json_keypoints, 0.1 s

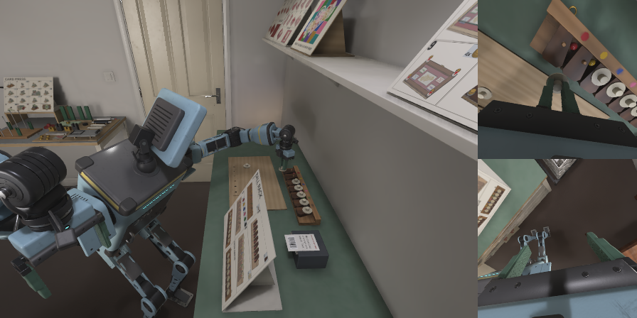R 376 -381 385, 0 0 -100, 0 -100 0, 110. L 485 610 89, -2 0 -100, 81 -58 -1, 16. Base. Camera 794 -489 793, -41 76 -51, 88 47 0
{"right": {"points": [375.8, -380.3, 505.1, 375.9, -315.6, 384.9, 376.0, -445.6, 385.2]}, "left": {"points": [487.2, 610.6, 208.9, 499.6, 599.7, 88.7, 470.1, 620.9, 89.2]}, "base": [0.0, 0.0, 0.000]}

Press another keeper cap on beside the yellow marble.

{"right": {"points": [375.7, -380.6, 505.0, 375.8, -315.8, 384.9, 375.8, -445.8, 385.1]}, "left": {"points": [530.1, 616.9, 199.1, 536.3, 611.6, 79.0, 520.0, 623.4, 79.3]}, "base": [-0.1, 0.0, 0.000]}
